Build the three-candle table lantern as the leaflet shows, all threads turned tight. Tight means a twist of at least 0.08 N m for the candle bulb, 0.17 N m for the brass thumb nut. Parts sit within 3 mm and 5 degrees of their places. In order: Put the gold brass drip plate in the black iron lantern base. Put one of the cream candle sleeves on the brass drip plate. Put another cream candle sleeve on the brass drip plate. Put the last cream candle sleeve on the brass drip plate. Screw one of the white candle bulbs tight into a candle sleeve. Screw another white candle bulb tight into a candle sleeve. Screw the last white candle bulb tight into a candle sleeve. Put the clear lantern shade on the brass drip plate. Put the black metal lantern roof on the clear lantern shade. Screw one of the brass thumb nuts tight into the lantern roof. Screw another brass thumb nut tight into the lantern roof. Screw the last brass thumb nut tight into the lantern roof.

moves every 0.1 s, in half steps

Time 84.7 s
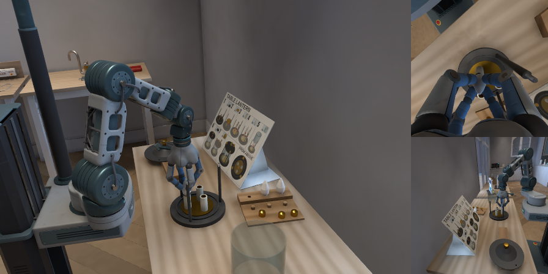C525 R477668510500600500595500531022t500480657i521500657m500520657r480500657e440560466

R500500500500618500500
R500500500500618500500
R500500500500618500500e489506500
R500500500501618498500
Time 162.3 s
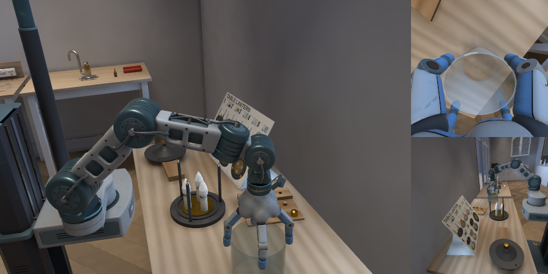C525 R529663431500600500499500400142t500420658i580500658m500580658r419500658e460579439

R500490500e498502499
R500474500e494500500
R499448502
R498420506
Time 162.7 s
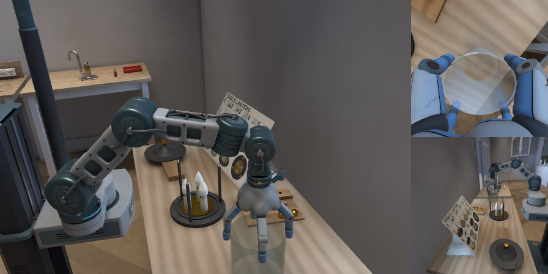C525 R529655431500600500499500400141t500420658i580500658m500580658r419500658e459578439

R492400514
R486392525
R478396539
R473404554
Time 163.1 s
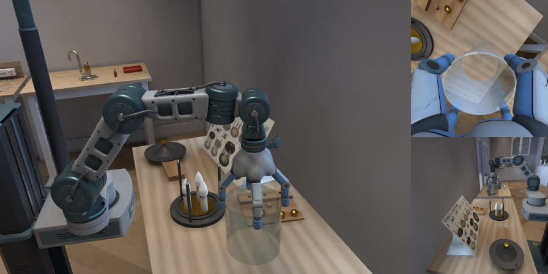C525 R526634437500600500499500400141t500420658i580500658m500580658r419500658e454571442

R466416566
R459428578
R453442587
R450454594e460468536
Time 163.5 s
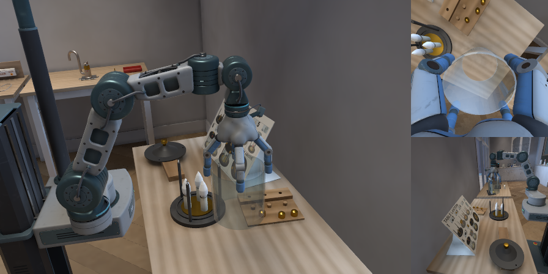C525 R517620454500600500499500400141t500420658i580500658m500580658r419500658e446564448

R450464596e463468535
R449472598e465474529
R447474597e466476526
R450476596e472482523
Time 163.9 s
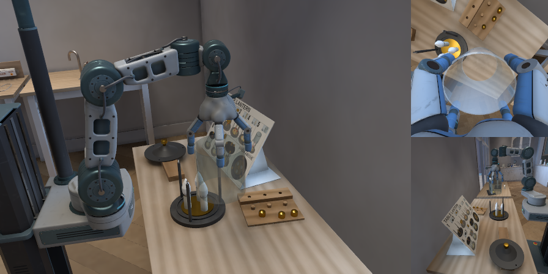C525 R506614475501600500499500400141t500420658i580500658m500580658r419500658e438558454

R451476597e479490520
R449472598e487498516
R447470597
R449474598
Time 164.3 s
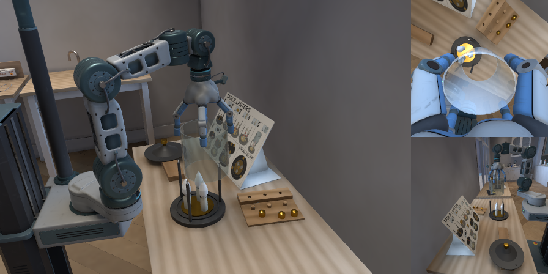C525 R495609495500600500499500400141t500420658i580500658m500580658r419500658e434557458

R451492597
R454522590
R464556570
R481586538m499482502r516500502
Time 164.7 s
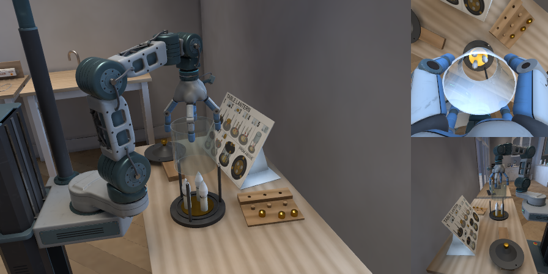C525 R486616512500600500499500400141t500420658i580500658m500580658r419500658e436557460

R493606512
R499614502m499482502
R500610500m499482502
R500602500m499482502
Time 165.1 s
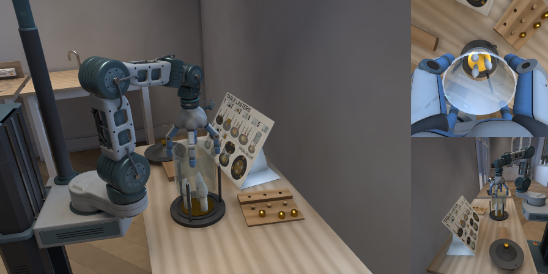C525 R486640513500600499499499400141t500420658i580500658m500580658r419500658e438557461

R500586500m499482502
R501560498m499482502
R501534498m499482502
R500514500m499482502
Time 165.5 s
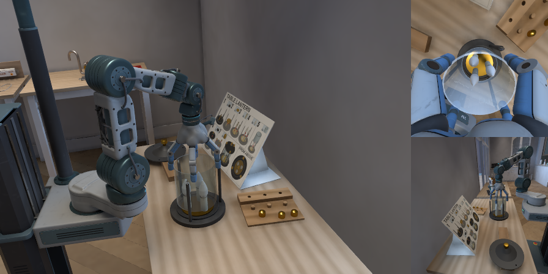C525 R486651513500600500499500400141t500420658i580500658m500580658r419500658e441557464

Rm499482502
R500498500m498482502
Rm498482502
Rm498482502
Rm498482502
R500508500m498482502
R501518498m498482502r515500502
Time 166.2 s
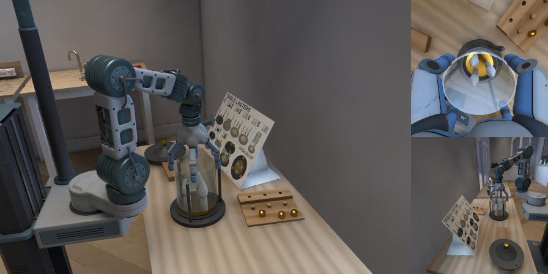C525 R486652513500600500499500400141t500420658i580500658m500580658r419500658e441557465

R503522499m498481502
R500520500m498481502
R500516500m498482502
R500512500m498482502
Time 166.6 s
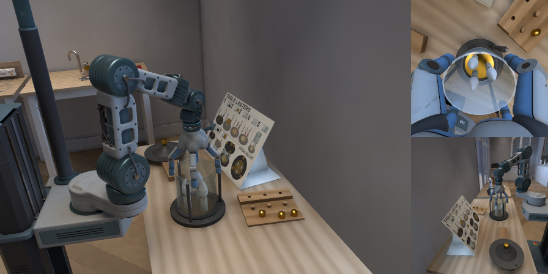C525 R486657513500600500499500400141t500420658i580500658m500580658r419500658e443557466

R500510500m498482502
R500510500m498482502
Rm498481502
Rm498481502
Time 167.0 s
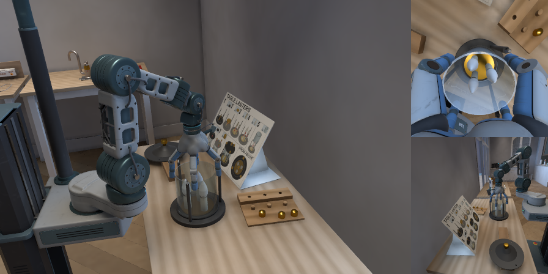C525 R486659513500600500499500400141t500420658i580500658m500580658r419500658e443557467

Rm498481502
Rm498481502
R500500500t500509501i486500502m498485502r512500502
Rt500503501i495500501m499494501r505500501
Rt500499500i501500500m500501500r499500500
Rt500497500i503500500m500503500r497500500
Rt500495500i505500500m500505500r495500500
Rt500492500i508500500m500508500r491500500
Rr494500500
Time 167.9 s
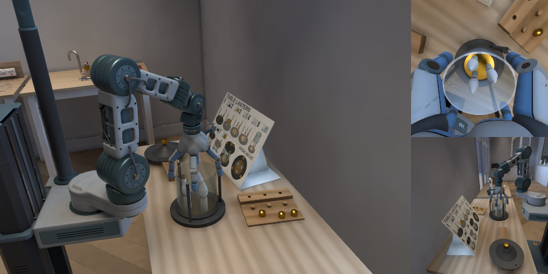C525 R486659513500600500499500400153t500414658i586500657m500586657r413500658e443557467

Rt500497500i504500500m500504500r497500500
Rm500501500
R500488500
R500472500
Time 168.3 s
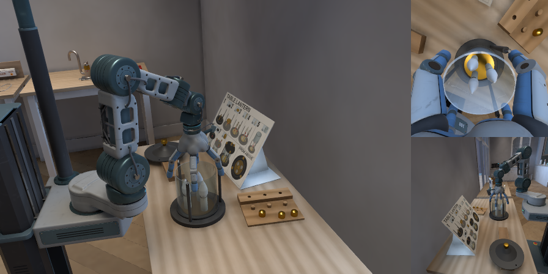C525 R486658513500600500499500400160t500411658i590500657m500590657r410500658e443557467

R500452500
R500440500
R500446500
R500462500
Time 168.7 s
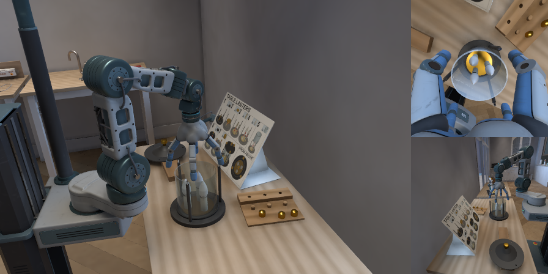C525 R486647512500600500499500400160t500411658i590500657m500590657r410500658e439557463

R500480500
hold
hold
hold
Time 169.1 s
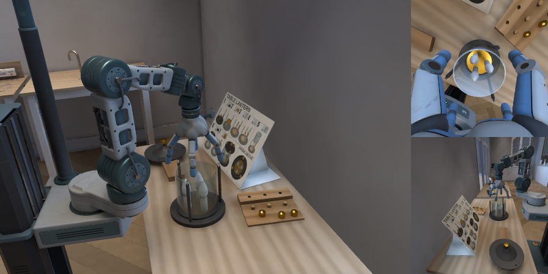C525 R486645512500600500499500400160t500411658i590500657m500590657r410500658e439557463

R499482504500498500500t500511500i489500500m500489500r510500500
R496466509500494500500t500512500i488500500m500487500r511500500
R487462534500478500500t500511500i488500500m500488500r511500500
R479470560500460500500t500511500i489500500m500489500r510500500
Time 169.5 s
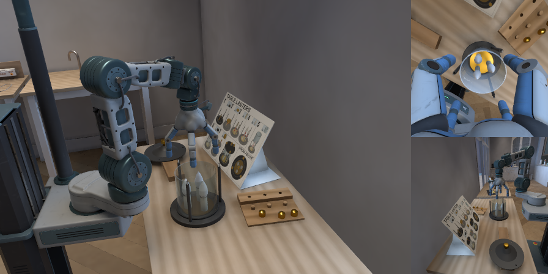C525 R484638517500600500510500401135t500423658i578500658m500577657r422500658e438557463

R468490586500444500500t500511500i489500500m500488500r510500500
R463510601500434500500t500511500i489500500m500488500r510500500
R460520609500428500500t500511500i489500500m500488500r510500500
R458520608500428500500t500511500i489500500m500488500r510500500
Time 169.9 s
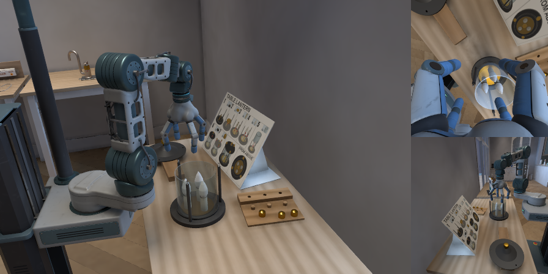C525 R476640539500600500556499417108t500437658i565500658m500564658r433500658e445557474

R458520608500428500500t500511500i489500500m500488500r510500500
R459520606502428501500t500511500i489500500m500488500r510500500
R460520607502428501500t500512500i488500500m500488500r511500500
R460520607502430501500t500512500i488500500m500488500r511500500e513520589
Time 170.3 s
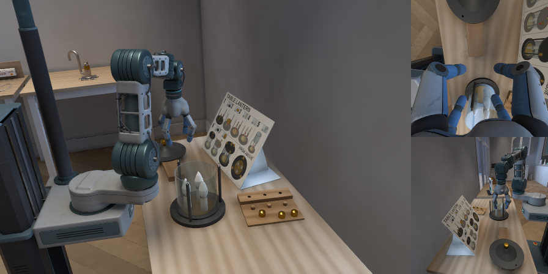C525 R468644561500600499590500457080t500451658i552500658m500550658r445500658e449558492

R459520606500430500500t500513500i488500500m500488500r512500500
R459522604502430501500t500513500i487500500m500488500r513500500
R460520609502428501500t500512500i487500500m500487500r513500500
R460520609502428501500t500506500i488500500m500494500r514500500
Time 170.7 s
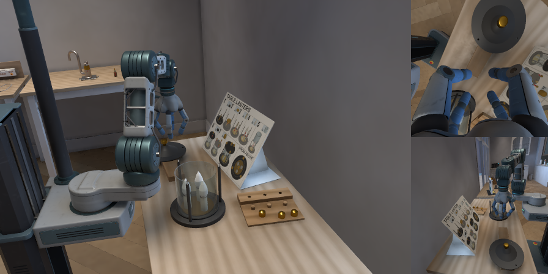C525 R459649584500600499600500509051t500467658i537500658m500536658r459500658e450564513

R459520606503428499500t500503500i494500500m500494500r507500500
R459520604503428499500i496500500r507500500
R460520607502430501500t500504498i496500498m500495498r504500498
R461524605502432501500t500501500i498500500m500498500r503500500
